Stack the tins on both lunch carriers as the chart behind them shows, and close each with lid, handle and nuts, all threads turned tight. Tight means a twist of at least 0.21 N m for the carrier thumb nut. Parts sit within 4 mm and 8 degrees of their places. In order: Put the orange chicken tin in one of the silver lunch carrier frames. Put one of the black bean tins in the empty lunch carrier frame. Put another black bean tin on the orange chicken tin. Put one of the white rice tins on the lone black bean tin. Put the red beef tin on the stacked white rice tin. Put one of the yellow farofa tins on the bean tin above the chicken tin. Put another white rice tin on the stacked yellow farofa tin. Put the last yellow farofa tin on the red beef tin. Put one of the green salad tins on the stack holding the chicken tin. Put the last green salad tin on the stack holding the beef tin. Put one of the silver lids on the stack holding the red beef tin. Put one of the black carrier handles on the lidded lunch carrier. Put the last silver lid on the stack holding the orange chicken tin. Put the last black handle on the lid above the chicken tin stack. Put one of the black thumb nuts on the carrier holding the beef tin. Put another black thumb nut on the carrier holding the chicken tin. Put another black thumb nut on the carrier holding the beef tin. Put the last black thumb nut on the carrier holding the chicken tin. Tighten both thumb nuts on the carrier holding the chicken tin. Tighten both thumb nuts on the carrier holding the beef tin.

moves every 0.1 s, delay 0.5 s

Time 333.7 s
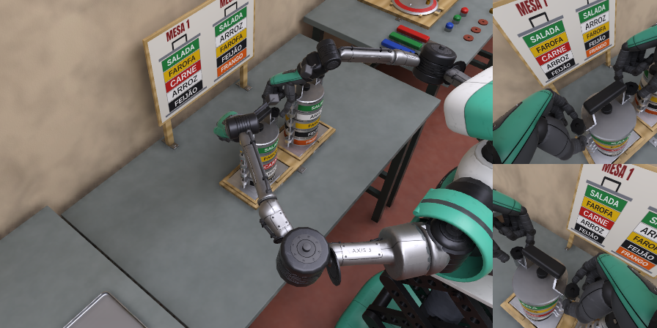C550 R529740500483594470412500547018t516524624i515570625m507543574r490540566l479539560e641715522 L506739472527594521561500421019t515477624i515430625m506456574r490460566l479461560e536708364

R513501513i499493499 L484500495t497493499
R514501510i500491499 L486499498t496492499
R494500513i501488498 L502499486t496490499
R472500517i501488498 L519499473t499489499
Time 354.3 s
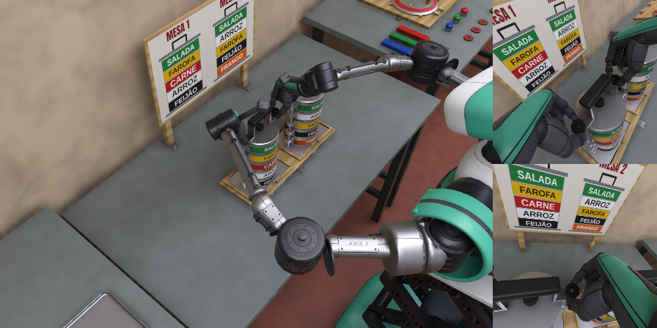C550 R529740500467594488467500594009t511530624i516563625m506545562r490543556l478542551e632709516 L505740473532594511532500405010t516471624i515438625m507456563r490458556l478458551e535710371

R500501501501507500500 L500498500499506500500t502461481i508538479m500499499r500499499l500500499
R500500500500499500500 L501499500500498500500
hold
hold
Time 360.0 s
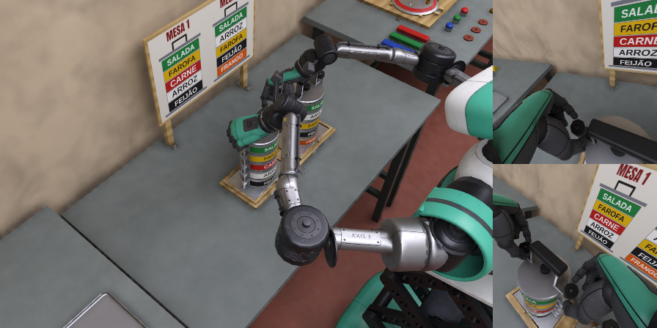C550 R529740501489594468406500533020t515522624i515572626m506543574r490540566l478539559e640714521 L506740472496594534599500511020t515478624i515429626m506457574r490460566l478461560e536703373

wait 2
L500499500
hold
Rt500502500i500496500 Lt500497500i500505499
Rt500504500i500494500 Lt500495500i500507499
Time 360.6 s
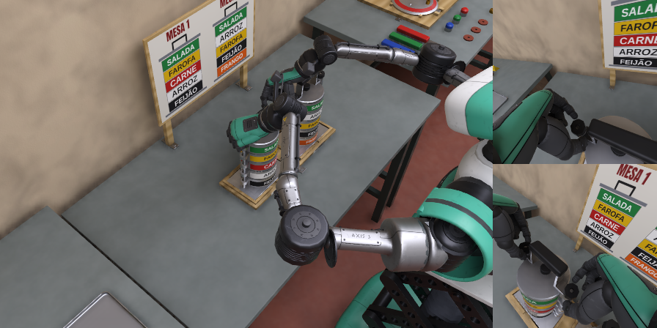C550 R529740501489594468406500534020t515522624i515572626m506543574r490540566l478539559e640714521 L506740472496594534599500511020t515478624i515429626m506457574r490460566l478461560e536703373

Rt500504500i500494500 L499499500t500495500
Rt500504500i500494500 Lt500496500i500504500
Rt500504500i500494500 Lt500501500i500504500
Rt500499500i500498499 Li500504500
Rt501515496i503484494m500500498r500500499l500500499 Lt501492498i501506498
Rt503530489i506470487m500500497r500500497l501500497 Lt502475493i503520493m500500498r500500498l501500498
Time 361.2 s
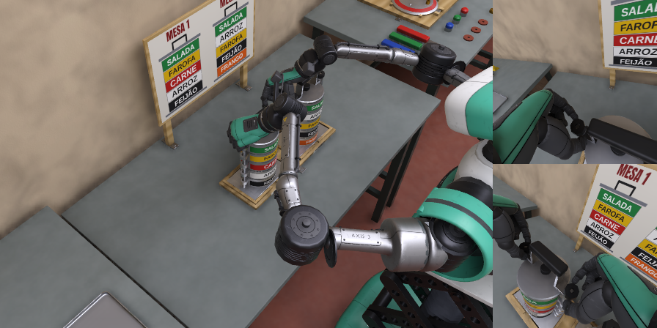C550 R529740501489594468406500534017t515524624i515569626m506543574r490540566l478539559e640714521 L506740472496594534599500510016t515475624i515432625m506457574r490460566l478461560e536703373

Rt505540481i508462479m500500497 Lt504461484i506532484m500500497r500500497
R501499499i508463480m500500497r500500497l501501497 Lt505458481i507535481m500500497r500500497l501500497
R501499499500501500500t504539482i508463480m500500497r500500497 Lt506458480i508536480m500500497r500500497
R501499499499506500500i508462480m500500497l500500498 L500499499500505500500m500500497r500500497l501500498
R501499499499512500500m500500497r500500497l500500498 L499499500500511500500m500500497r500500497l501499498
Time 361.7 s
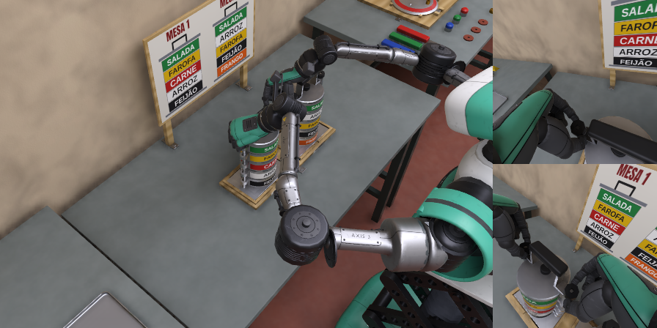C550 R529740501489594468406500534013t515526624i515565626m506543574r490540566l478539559e640714521 L505740472496594534599500511014t515475625i515437625m506457574r490460566l478461560e536703373

R501499499500515500500 L499499500501515500500m500500497r500500497l500500498e500501486
R501499499501515500500i508462479m500500497r500501497l500501498e500494501 L499499500501516500500m500500497l500500498
R501500500500515500500 L499499500501516500500t504459480m500500497r500499497l500500498
R501500500500515500500i508461479m500500497l500501498 L499499501500515500500
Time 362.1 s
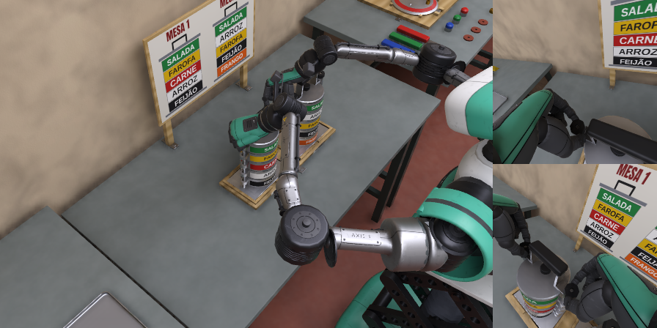C550 R529741501488594468406500534009t516529624i515563625m507543570r490540562l479540556e640715521 L506740472496594534599500510010t514472624i516438625m506456571r490460562l479461556e536703373

R501500500500516500500t510537482r500501499 L500499500500510500500t502459480m500499497l500499498
R501500500500515499500
R501500501500510500500m500501499r500501499 Lt501459480r500499499l500499499
hold
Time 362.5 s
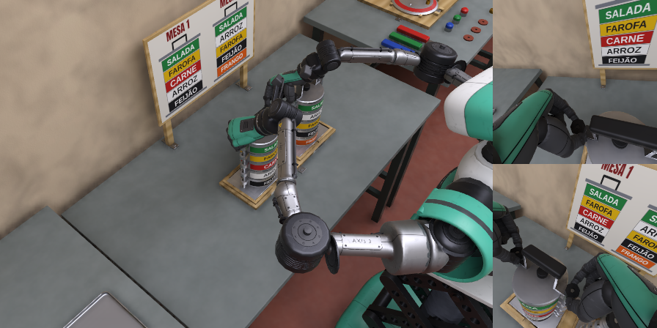C550 R529741500483594470414500550009t512530623i515563625m507544567r490540559l479540553e641714522 L505740472502594534600500493010t518472624i515438625m506456567r490460559l479460554e536704369

Rt515536483m500501499r499501499
Lt500459480r499499499l500499500
hold
hold
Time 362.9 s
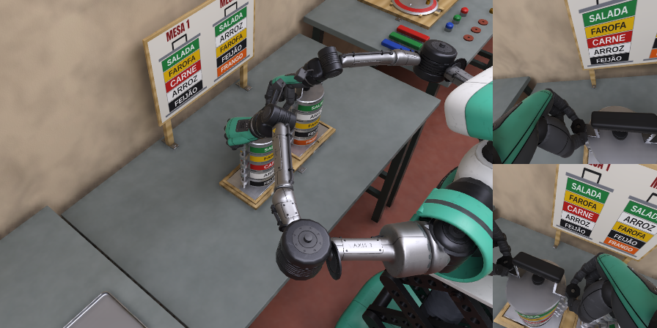C550 R529740500477594474426500567008t509531623i516563625m507544564r490541557l478541551e640712521 L505740472507594533598500479010t518472624i515438625m506455563r490459557l478460551e536704366

Rt516536482i507462479r500501500
L500498500
hold
Rt517537483i507462480
hold
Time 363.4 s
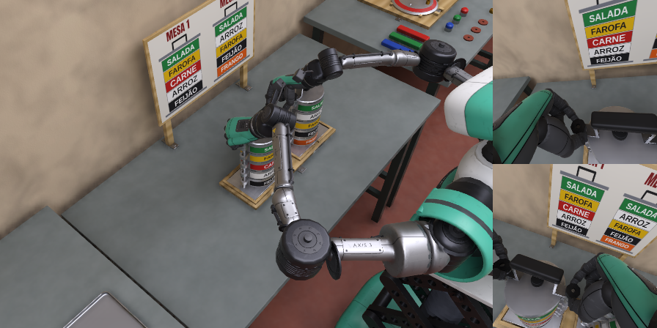C550 R529740500476594475428500570008t508531623i516563625m507545563r490542556l478541551e639712521 L505740472507594533598500479010t518472624i515438625m506455563r490458556l478458551e536704366

Lt499459481i507537480r500499500
Rt517537482
R501500501500502500500 L500498500500504500500
R501500501500505500500 L500498500500510500500
R501500501500508500500t518537482 L499498500500515500500
R501500500500509499500e497494498 L499498500501518500500
R501500500500509499500 L499498500501518500500
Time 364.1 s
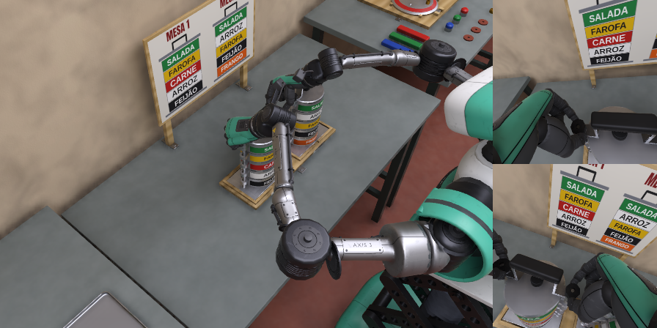C550 R529740500476594475428500569009t510530623i516563625m507545563r490543556l478541551e640712521 L505740472507594533598500479010t517472624i516438625m506455563r490457556l478458551e536704366

R500500500500509500500 L499498500500518500500
R500500500501509500500 L499498501500518500500
R500500500501509500500t518538481 L499498501501518500500
R500500499500508500500 L499498500501516500500
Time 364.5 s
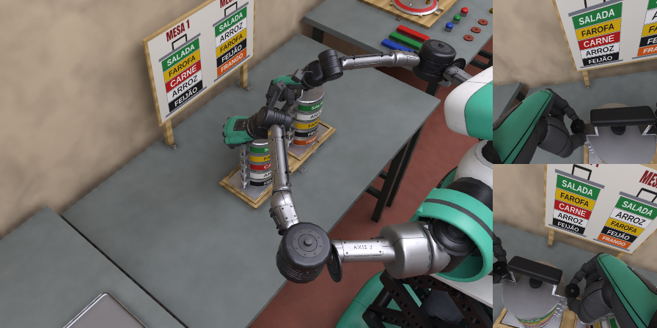C550 R529740500474594476433500574009t511530623i516563625m507545563r490543556l478541551e639712521 L505740472512594532594500466010t516472624i516438625m506455563r490457556l478458551e536705365

R500500500 L499498500500511500500
L500498500500508500500
Ri508463481 L500498500500506500500e500497501
L500498500501506500500
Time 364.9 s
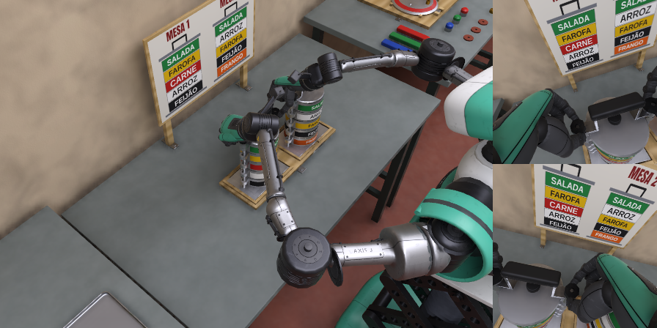C550 R529740501472594480441500581009t511530623i516563625m507545563r490543556l478541551e638710520 L505740472519594528583500444010t515471624i516438625m506455563r490457556l478458551e536706363

L500498500500506500500
L500498500500509500500
L500498501500513500500
L499498501501516500500t504461481i507539478
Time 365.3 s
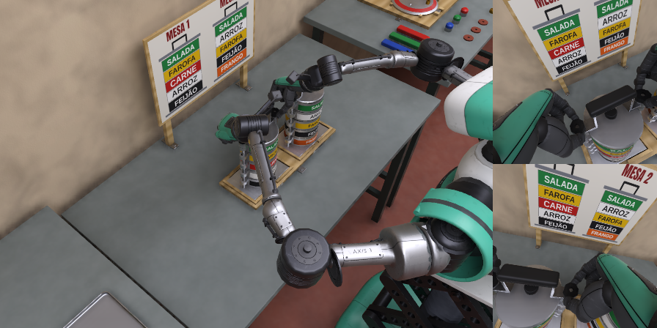C550 R529740501471594481445500584010t516529624i516563625m507545563r490543556l478541551e637710519 L505740472523594525574500432010t514471624i516437625m506455563r490457556l478458551e536708363

L499498501501518500500
L500498501500518500500
L500498501500518500500
L500498501500518500500
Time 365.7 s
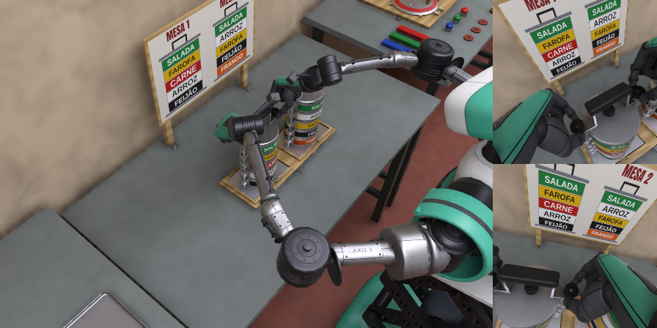C550 R529740501471594481445500583010t516529624i515563625m507545563r490543556l478541551e637710519 L505740472525594523567500425010t514471624i516437625m506455563r490457556l478458551e536707364

L501497501500518500500
L501497501500515500500
L501497500500511500500
L501497500500508500500
